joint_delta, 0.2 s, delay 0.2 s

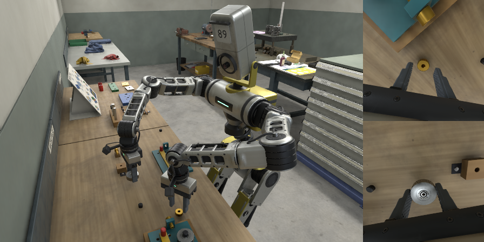R joints 100 7 -112 65 -72 75 -126, 528 -27 49, 1 0 -100, 0 -100 0, 50. L joints 105 46 -115 104 97 -74 85, 442 207 44, 0 0 -100, 50 -87 0, 44. Torso joints 379. Base. Camera 745 778 690, -43 -78 -44, -87 49 0

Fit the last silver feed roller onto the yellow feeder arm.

R592636477824482457665490 L499500499500499501501500 T501 B500500500
